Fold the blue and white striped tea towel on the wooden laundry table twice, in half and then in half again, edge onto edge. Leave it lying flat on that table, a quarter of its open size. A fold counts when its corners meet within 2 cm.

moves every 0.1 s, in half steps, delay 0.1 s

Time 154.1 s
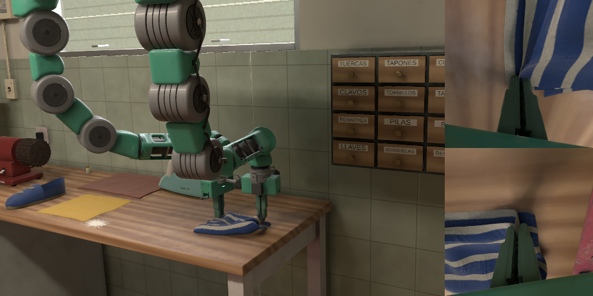C511 R527637646500600500592500462003e485564561 L493642668501600500435500424002e409558628

hold
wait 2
L500496500500502500540
L500492500500502500540
L500484500500508500540
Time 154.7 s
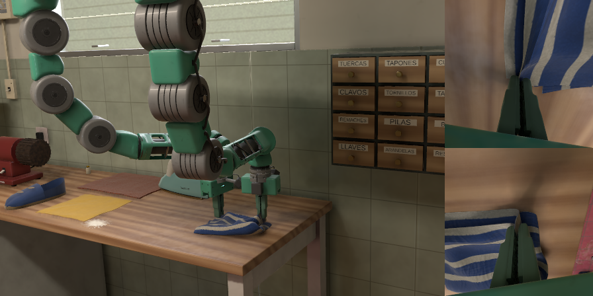C511 R527637646500600500592500462003e485564561 L493641668501600500434500425002e409558628

L500478500500516500540
L502472500500528500540
L506474503500536500540
L508484503500542500533
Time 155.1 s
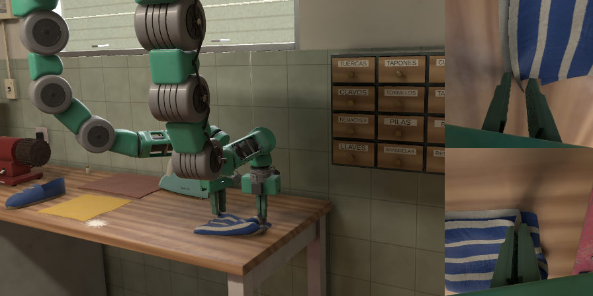C511 R527637646500600500592500462003e485564561 L493637668501600500424501436030e408557628

L508494503500542500500
L504502503502542500500
L502504500502536500500
L500504500500524500500
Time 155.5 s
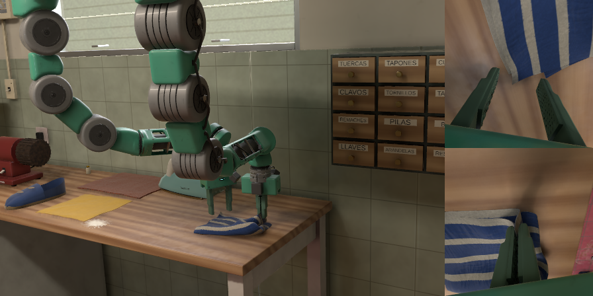C511 R527637646500600500592500462003e485564561 L494636668501600500409501458054e409557628

hold
hold
hold
hold
L498504512500500500494
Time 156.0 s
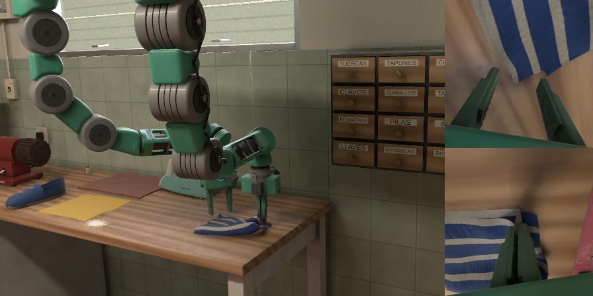C511 R527637646500600500592500462003e485564561 L494636668501600500407501462054e410557628

L497508522
L497516522
L498520510
L502522502
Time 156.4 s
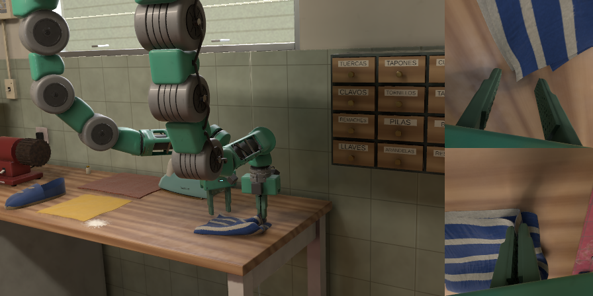C511 R527637646500600500592500462003e485564561 L494639672501600500407501462048e411556630

L500520498
L502512498
L505504497
L511504494
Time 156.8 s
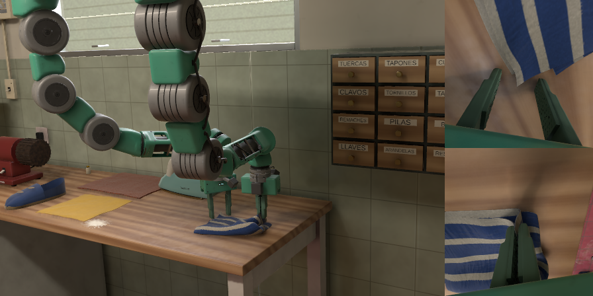C511 R527637646500600500592500462003e485564561 L494641671500600500407500462048e411556630

L518504489
L522504485
L519504485500500500500
L514504488
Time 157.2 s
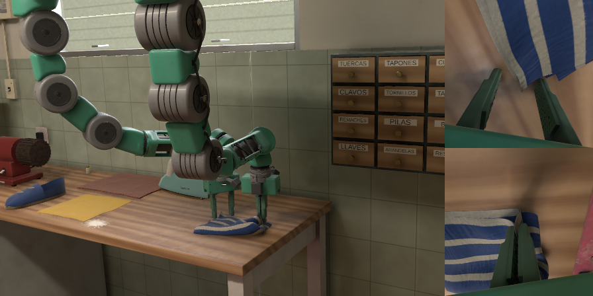C511 R527637646500600500592500462003e485564561 L497641670500600500407500462048e414556630

hold
hold
hold
L501506492500500500460
L504508488500500498460
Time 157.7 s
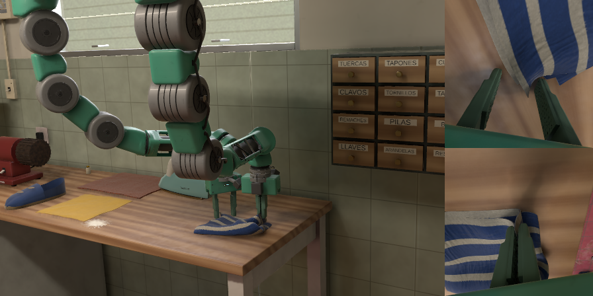C511 R527637646500600500592500462003e485564561 L498641669500600500407500463048e415555630

L504510486500500498460
hold
L503512490498498498460
L503512494498498498490
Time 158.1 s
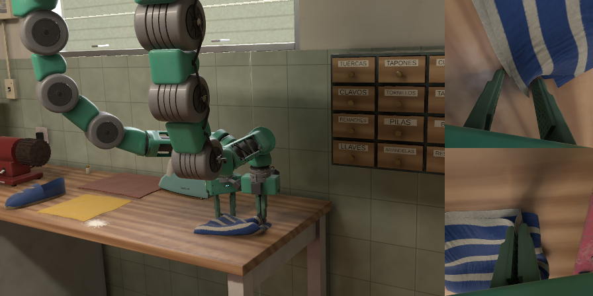C511 R527637646500600500592500462003e485564561 L498642668500600500407500463032e415556630

L502508498500500500490
L502506498500500500491
L502504498500500498495
hold
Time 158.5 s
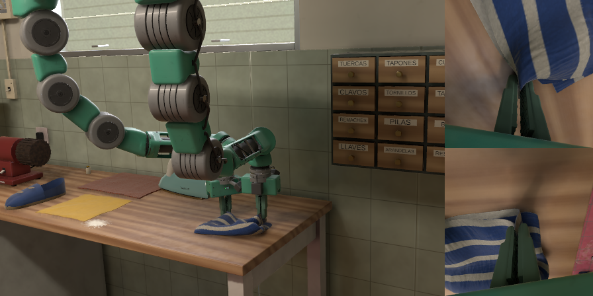C511 R527637646501600500592500462003e485564561 L499643667500600500407500463006e415556630

hold
L498502500
hold
hold
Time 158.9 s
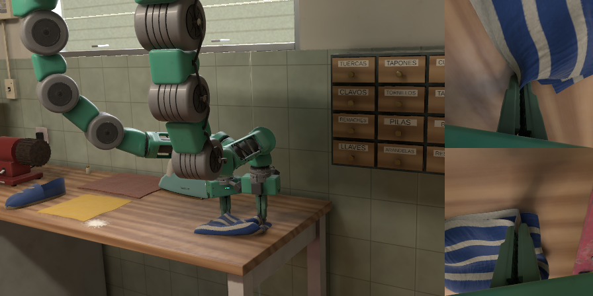C511 R527637646500600500592500462003e485564561 L499643667501600500407501462003e415556630

R500488498 L496482497
R501476494 L493462495
R505466493506500499500 L486446488506500499500
R507466493511500496500 L480442483511500496500
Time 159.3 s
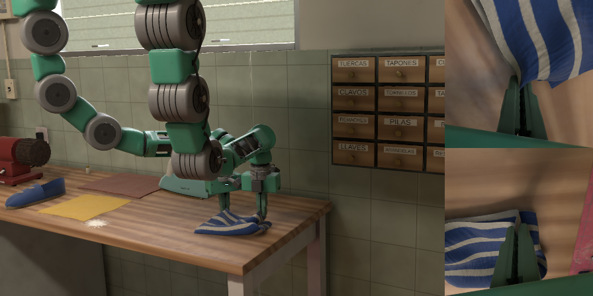C511 R527633645501600501592500462003e484564559 L497637666501600501407501462003e411556628

R509466491513502494500 L477446478515500494500
R507470491513502494500 L477454480513500494500
R509480495 L483472489509500497500
R509490497505500497500 L490488497504500501500
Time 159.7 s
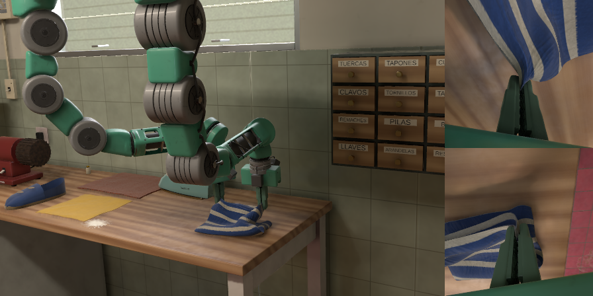C511 R528627644503599510592501462003e482565554 L494628662506599509408509463003e402558623

hold
hold
hold
hold
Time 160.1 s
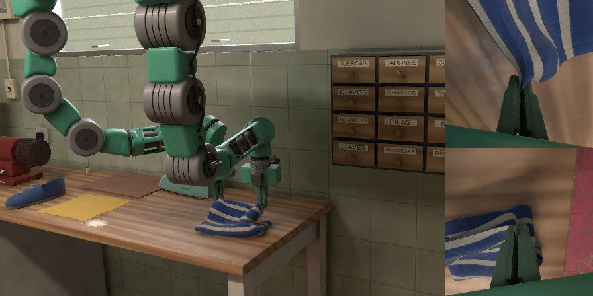C511 R528627644503599510593501462003e482565553 L494627662505599510408509463003e402558623

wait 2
R502488486501502496500 L490488488504500501500
R496472475505502495500 L486470474506500499500
R488456458509502493500 L483452455510500498500
R483450449511502492500e478504458 L478444446510500498500e455492477
R482444445513500492500e461504425 L477440440513500496500
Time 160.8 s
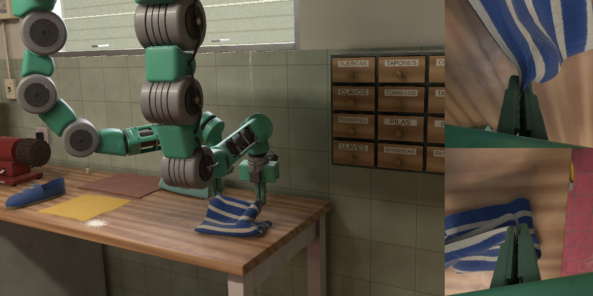C511 R526621639505599515592501462003e477566545 L492621657507599514408512463003e396558620

R481444440513500492500 L475442440515500496500
R480446434515500492500 L473444435517500494500
R478448432515502492500 L474448431517500494500
R476454432515502492500 L470456429515500494500
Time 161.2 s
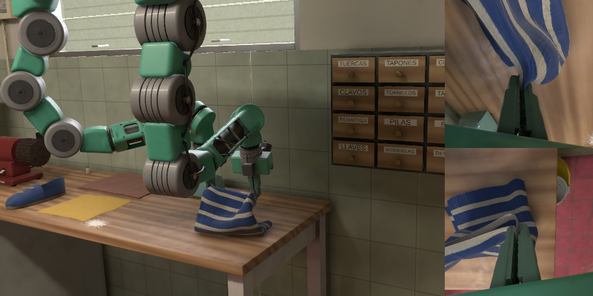C511 R521611628509597524593500462003e469565529 L488610645511597524409519464003e386557616

R475462427515502492500 L467466424515500496500
R473476423513500494500 L466482420512500498500
R472490421509500495500 L466496420510500498500
R475500427505502497500 L469510426
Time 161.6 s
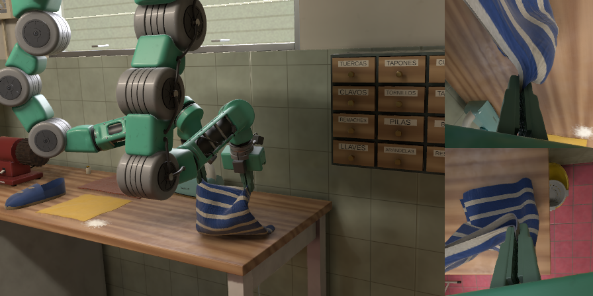C511 R516605614513594533593500462003e457558512 L482604631514594532409525466003e379556617

R479504440505502497500 L473514439504500499500
R489504464 L483512465
L490508484
L496504497
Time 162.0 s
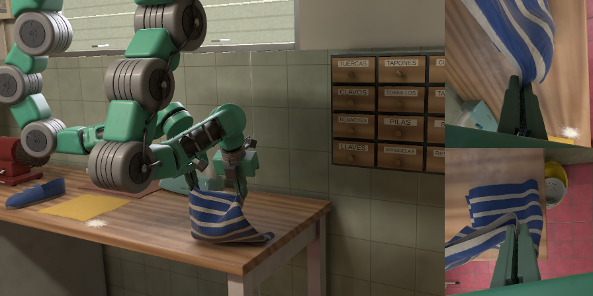C511 R512605604514593535592500462003e450552504 L478605621516592535410528467003e376557618

hold
hold
hold
hold
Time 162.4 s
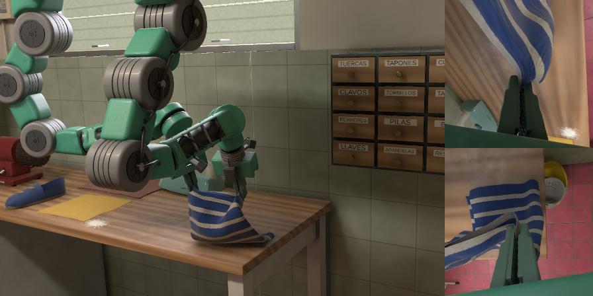C511 R512605604514593535592500462003e450552504 L478605621516592535410528467003e376557618

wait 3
R513522506491504503500 L509524509491504505500
R522546513483508506500 L517546519485508508500
R531564525476510509500 L528564531478510511500
R532566529474510508500 L531568533476510511500
R534568529474510510500 L531572535474510512500
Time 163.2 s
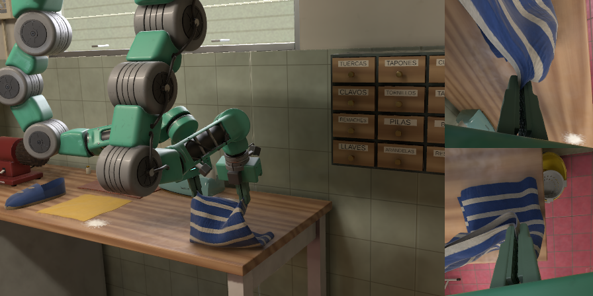C511 R515613607512596525591500458003e458559514 L482613624513596525407520468003e381558616

R536564532476510511500 L531570537476510513500
R534556531478508511500 L529564537478508513500
R528546527482508509500 L523554532482506511500
R520528515 L513534520489504506500
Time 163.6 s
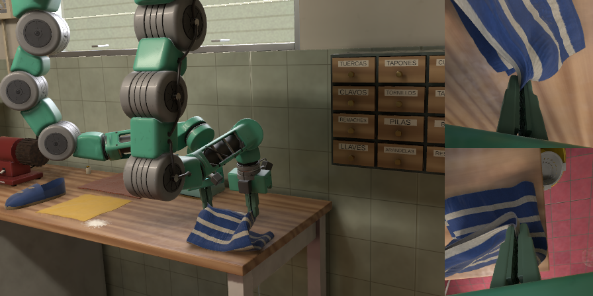C511 R520625613505599510589500453003e467565528 L488625631506599510405509471003e391559617

R509514505 L503518509
R504504501498500500500
hold
R506500501 L498504502500500502500
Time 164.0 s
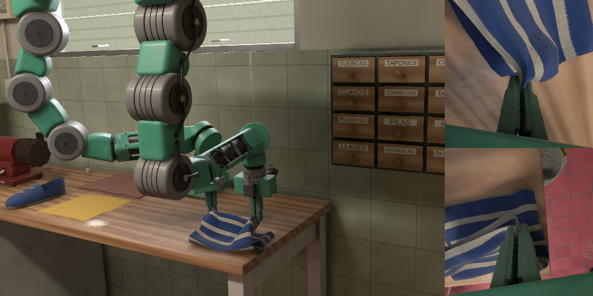C511 R522627614503600507588501452003e468565531 L489628632505600506404506472003e392559617

hold
hold
hold
R508512503496504499500 L503516507497502504500
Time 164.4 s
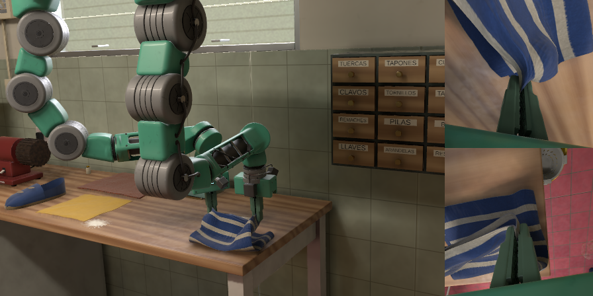C511 R522627614503600507588501453003e468565531 L489628632504600506404506472003e393559617

R513522508494506501500 L508530511493502505500
R517532511491506503500 L513542518491504505500
R518532513491506503500 L513544518491504505500
R515536510493506503500 L513542518
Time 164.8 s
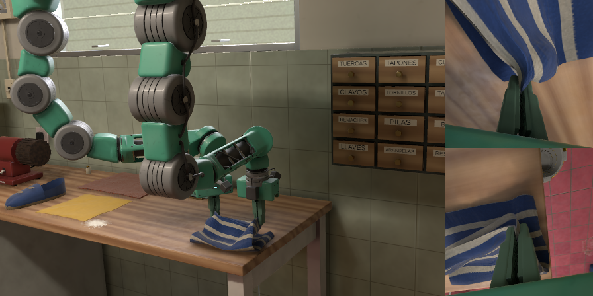C511 R524632616501600502587500450003e471566535 L492634635502600502404502474003e398559618

R514534512496506501500 L513540518495500503500
R513528510 L512532516498500502500
R511520510 L506524513
L503514507
